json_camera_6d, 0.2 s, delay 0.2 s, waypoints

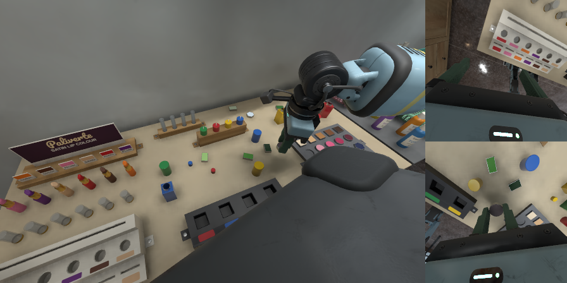R 204 7 471, -1 64 77, 24 -74 62, 29. L -422 255 148, 0 64 77, 85 -41 34, 110. Base. Head -32 50. Camera 1256, 0 -64 -77
{"right": {"position": [0.204, 0.007, 0.471], "rotation": [-0.970, -0.195, 0.143, 0.242, -0.744, 0.623], "gripper": 0.029}, "left": {"position": [-0.422, 0.255, 0.148], "rotation": [-0.532, -0.649, 0.544, 0.847, -0.408, 0.341], "gripper": 0.110}, "base": [0.000, 0.000, 0.000], "head": [-0.560, 0.872]}

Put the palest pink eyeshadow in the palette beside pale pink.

{"right": {"position": [0.292, 0.007, 0.511], "rotation": [-0.979, -0.162, 0.123, 0.203, -0.752, 0.627], "gripper": 0.027}, "left": {"position": [-0.422, 0.255, 0.149], "rotation": [-0.532, -0.648, 0.545, 0.847, -0.407, 0.342], "gripper": 0.110}, "base": [0.000, 0.000, 0.000], "head": [-0.552, 0.871]}
